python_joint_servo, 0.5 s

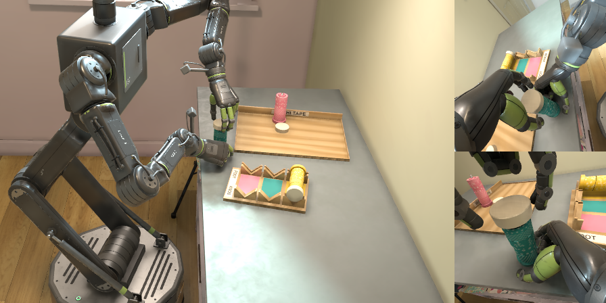R joints 43 30 -90 114 -3 -46 118, 360 88 15, -6 71 -70, 100 8 0, 43, tips 15 7 124, 15 86 125, 6 44 74, -10 40 66, -22 39 60. L joints 102 51 -119 136 51 -44 54, 357 93 130, 0 0 -100, -67 75 0, 64, tips 15 -7 124, 24 -86 125, 6 -86 125, -10 -40 66, -21 -39 59. Torso joints 410. Base. Camera 646 -1458 1081, -14 82 -56, 98 20 5
right.servo_j([0.742, 0.520, -1.570, 1.989, -0.046, -0.806, 2.059])
right.gripper.move(0.043)
right.move_thumb(0.015, 0.007, 0.124)
right.move_index(0.015, 0.086, 0.125)
right.move_middle(0.006, 0.044, 0.074)
right.move_ring(-0.010, 0.040, 0.066)
right.move_little(-0.022, 0.039, 0.060)
left.servo_j([1.782, 0.883, -2.072, 2.370, 0.884, -0.772, 0.934])
left.gripper.move(0.064)
left.move_thumb(0.015, -0.007, 0.124)
left.move_index(0.024, -0.086, 0.125)
left.move_middle(0.006, -0.086, 0.125)
left.move_ring(-0.010, -0.040, 0.066)
left.move_little(-0.021, -0.039, 0.059)
torso.move(0.410)
base.move(0.000, 0.000, 0.000)

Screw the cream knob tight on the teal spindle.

right.servo_j([0.738, 0.519, -1.569, 1.982, -0.047, -0.799, 2.059])
right.move_thumb(0.015, 0.006, 0.124)
right.move_index(0.015, 0.087, 0.125)
right.move_middle(0.006, 0.044, 0.075)
right.move_little(-0.021, 0.039, 0.059)
left.servo_j([1.576, 0.575, -1.861, 2.414, 0.758, -1.643, 2.001])
left.gripper.move(0.063)
left.move_middle(0.006, -0.087, 0.125)
torso.move(0.412)
